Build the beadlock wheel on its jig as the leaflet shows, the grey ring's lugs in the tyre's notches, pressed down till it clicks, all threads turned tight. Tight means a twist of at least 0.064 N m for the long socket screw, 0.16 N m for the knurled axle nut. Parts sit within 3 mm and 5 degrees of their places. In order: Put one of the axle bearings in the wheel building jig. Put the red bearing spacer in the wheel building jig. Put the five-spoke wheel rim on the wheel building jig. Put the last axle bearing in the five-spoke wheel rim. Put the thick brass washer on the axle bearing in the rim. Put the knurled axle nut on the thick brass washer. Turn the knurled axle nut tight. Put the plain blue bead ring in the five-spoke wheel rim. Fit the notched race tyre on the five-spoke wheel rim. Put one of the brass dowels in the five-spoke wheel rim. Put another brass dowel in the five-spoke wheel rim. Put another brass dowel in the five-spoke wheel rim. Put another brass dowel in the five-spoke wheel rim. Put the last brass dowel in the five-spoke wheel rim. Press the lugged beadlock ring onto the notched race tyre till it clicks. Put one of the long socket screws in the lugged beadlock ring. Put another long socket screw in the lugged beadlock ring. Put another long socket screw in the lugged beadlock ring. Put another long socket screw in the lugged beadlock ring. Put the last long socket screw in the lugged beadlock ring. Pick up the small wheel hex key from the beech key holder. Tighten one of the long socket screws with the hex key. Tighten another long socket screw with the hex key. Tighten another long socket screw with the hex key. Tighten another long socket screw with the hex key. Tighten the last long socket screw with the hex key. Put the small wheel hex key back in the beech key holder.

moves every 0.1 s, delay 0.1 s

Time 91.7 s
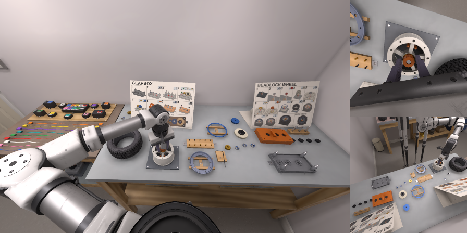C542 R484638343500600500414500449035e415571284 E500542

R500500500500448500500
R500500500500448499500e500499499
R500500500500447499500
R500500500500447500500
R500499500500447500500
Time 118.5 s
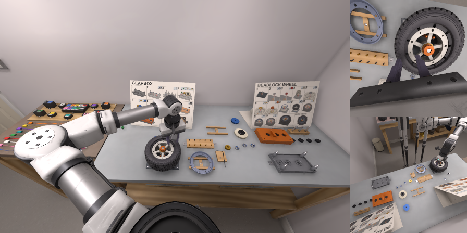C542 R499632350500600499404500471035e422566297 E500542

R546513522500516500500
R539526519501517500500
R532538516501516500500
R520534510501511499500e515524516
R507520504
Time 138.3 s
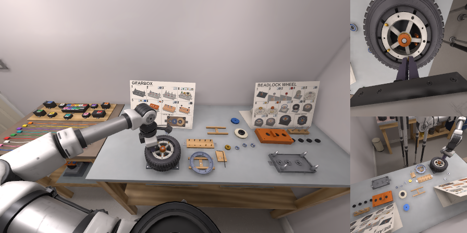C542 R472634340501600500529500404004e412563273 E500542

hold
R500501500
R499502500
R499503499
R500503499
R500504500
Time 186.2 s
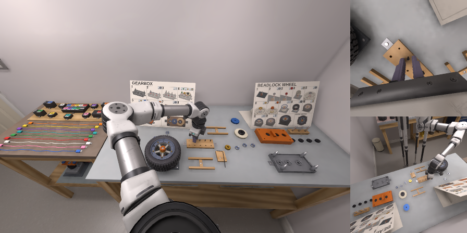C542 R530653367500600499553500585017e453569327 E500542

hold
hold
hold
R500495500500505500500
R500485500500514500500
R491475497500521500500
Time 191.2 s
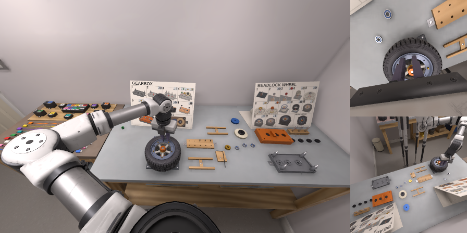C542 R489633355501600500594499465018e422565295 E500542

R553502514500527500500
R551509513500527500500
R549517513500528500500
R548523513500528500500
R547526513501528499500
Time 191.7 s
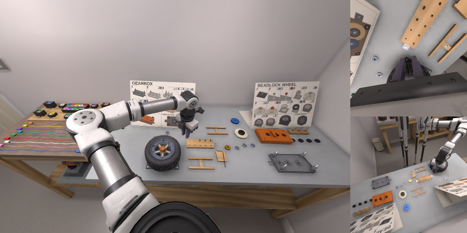C542 R516636362500600499563499423018e439568317 E500542

R546528513501528499500
R536525509501521500500
R518518504501510500500
R503513501
R499512500
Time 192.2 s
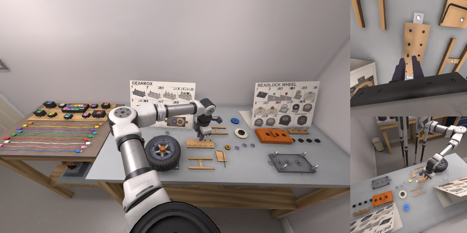C542 R536649367500600500528500404018e455576329 E500542

R499510500
hold
hold
hold
R500500500500500500482
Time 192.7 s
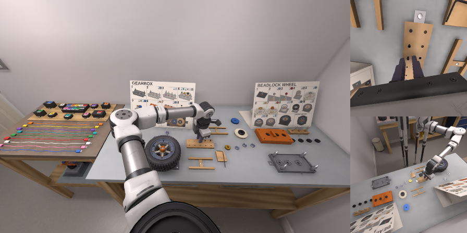C542 R536653367500600500528500404018e455578329 E500542

hold
hold
hold
hold
hold
R500495500
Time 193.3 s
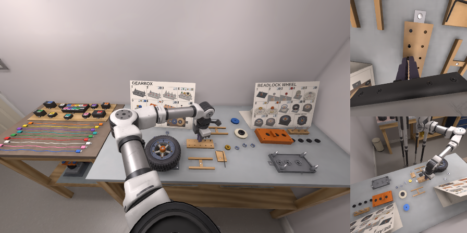C542 R536653367500600500528500404005e455578329 E500542

R500485500
R493476497
R479471489
R468469484e470485479
R464469482
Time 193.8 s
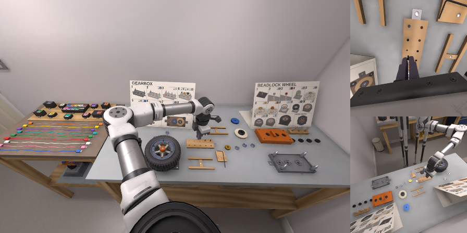C542 R532644365500600500528500404005e451572326 E500542

R463471482
R462475481
R460481480
R458488479
R458495479
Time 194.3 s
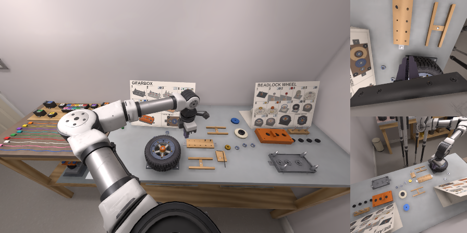C542 R511629355500600500528500404004e433565310 E500542

R458501479
R468507484
R485513493
R497513499
hold
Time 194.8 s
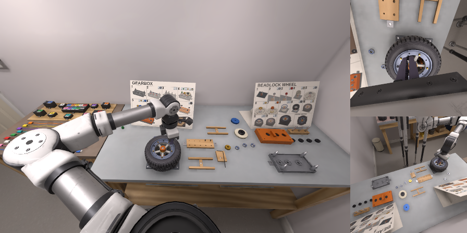C542 R494631347501600500528500404004e421566294 E500542

hold
hold
R500501498
R501503497
R500504498
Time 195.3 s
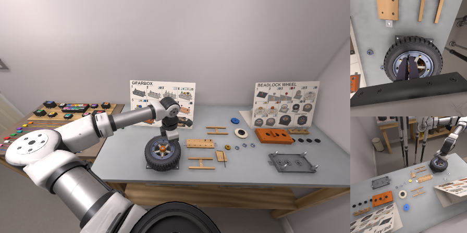C542 R494633347500600500528500404004e421566294 E500542

R500504499
R500504500
R500503500
R500503500
R500503500
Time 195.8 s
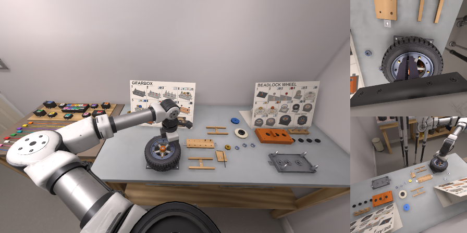C542 R494635346500600500528500404004e420567294 E500542

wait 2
R500500500
hold
R500501500
R500503500
R500505500
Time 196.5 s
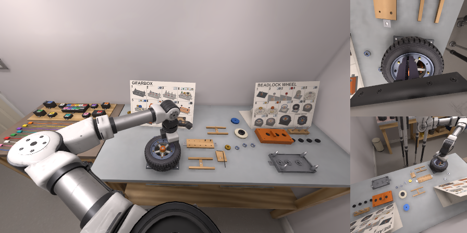C542 R494636346500600500528500404004e420568294 E500542

R500504500
hold
R500501500
hold
R500501500500500500513
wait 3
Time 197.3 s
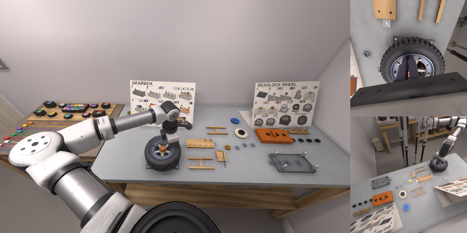C542 R494637346500600500528500404004e420568294 E500542

hold
hold
R500499500500502500500
R500494500500511500500
R503489501500522500500
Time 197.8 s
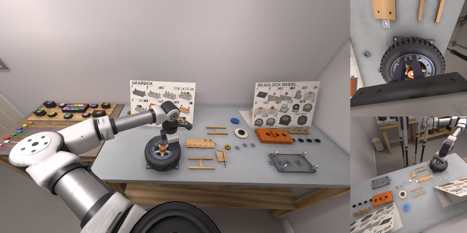C542 R494637346500600500525500403017e420568294 E500542

R518488508500527500500
R534490516500528500500e522502534
R545496520500528501500
R549503522500528500500
R549510522500528500500
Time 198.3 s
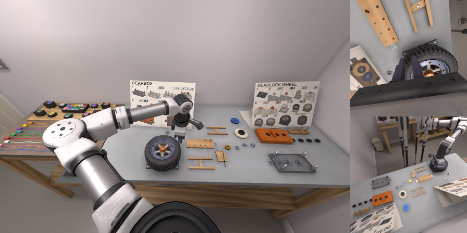C542 R509632353500600500475500403017e428568306 E500542

R548515522500528500500
R548519522500528500500
R547522521500528499500
R546524520501528499500
R542525519501525500500
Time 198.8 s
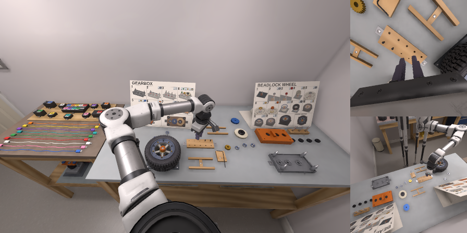C542 R535642364500600499430499429017e451574326 E500542

R526521512501516500500
R509516505
R500512501
R499511500
R499508500
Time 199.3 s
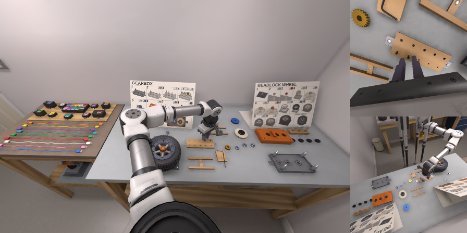C542 R545651368500600500417500444017e462580332 E500542

hold
hold
hold
R500500500500500500482
hold
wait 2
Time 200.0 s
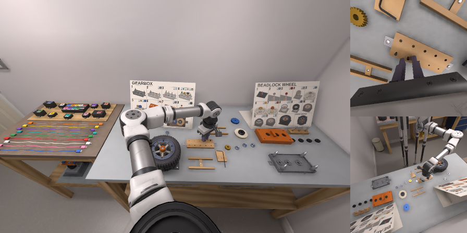C542 R544653368500600500417500444013e462581332 E500542

hold
hold
R500494500
R500485500
R493476495
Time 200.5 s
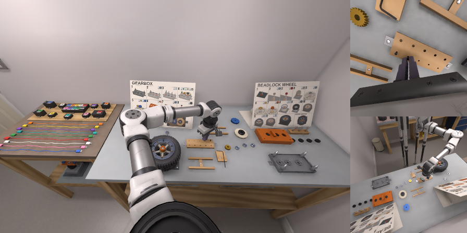C542 R544651368500600500417500444005e462580332 E500542

R479469486
R467467479e464486480
R462469476e462486476
R460474474
R458479473
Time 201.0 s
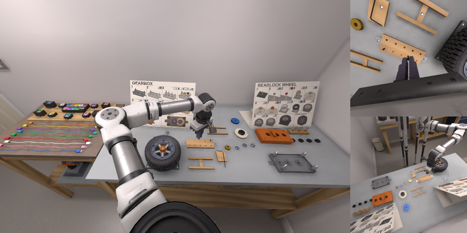C542 R530635359501600501417501444005e449573325 E500542

R457483472
R456487472
R455492471
R454496470
R455501471
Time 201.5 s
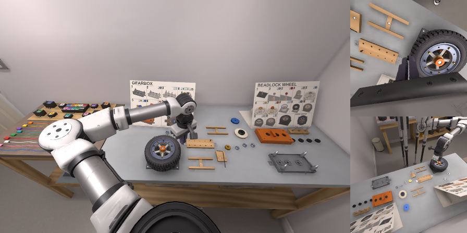C542 R506628344500600500417501444005e428568305 E500542

R457504472
R468508479
R485513490
R497513499
hold
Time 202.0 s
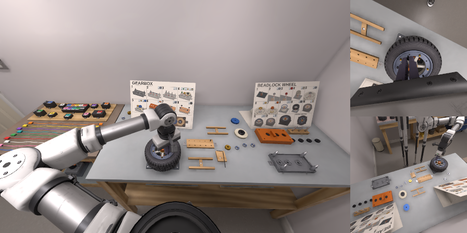C542 R491632334501600500417500444005e415570284 E500542

hold
hold
R500500500
R499501500499500501500
R497501499498500503500
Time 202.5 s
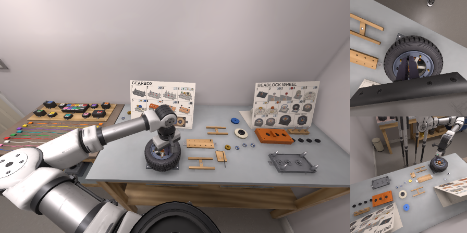C542 R491633334500600500417500444005e415571284 E500542

R497502498498500503500
R499503499
R500504500
R500504500
R500504500
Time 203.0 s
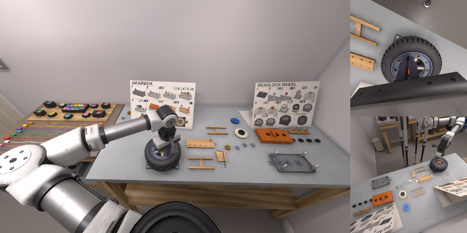C542 R490634334497600498417496444005e416570286 E500542

R500503500
R500502500
hold
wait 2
R500503500
R500506500
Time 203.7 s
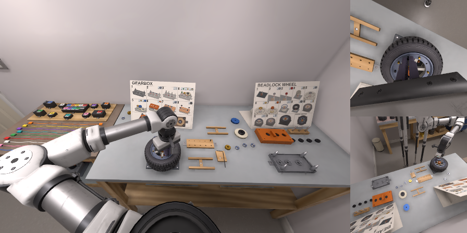C542 R490635334497600498417496444005e416570286 E500542

R500505500
hold
hold
R500500500500500500513
hold
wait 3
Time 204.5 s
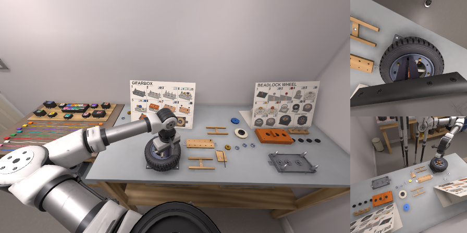C542 R490637334497600498417496444005e416571286 E500542

hold
R500497500500503500500
R500492500500508500500
R508488504500511500500
R522488512500512499500
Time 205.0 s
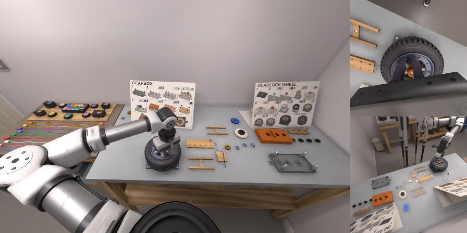C542 R490635334497600498414496448018e416571286 E500542

R535492520500512499500e519502538
R542497523500512499500
R545500524501512499500
R544502524501512499500
R544505525500512499500
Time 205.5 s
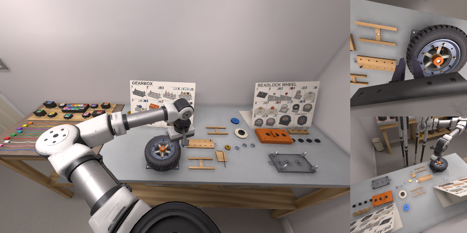C542 R508632343498600499405498469018e427571305 E500542

R544509525500512500500
R544511524501512499500
R543512524501513499500
R542514523501513499500
R541517523501512499500
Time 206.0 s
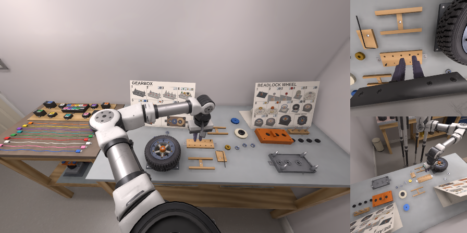C542 R531637356499600499400499491018e448574324 E500542

R541519523500512499500
R540522522500512499500
R530521517501509499500
R514517508
R503513502
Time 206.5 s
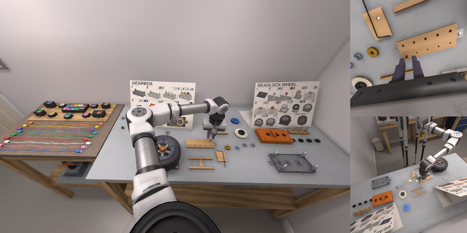C542 R552647367500600499401500513018e468580334 E500542

R499512500500500500500
R499510500
R500505500
hold
hold
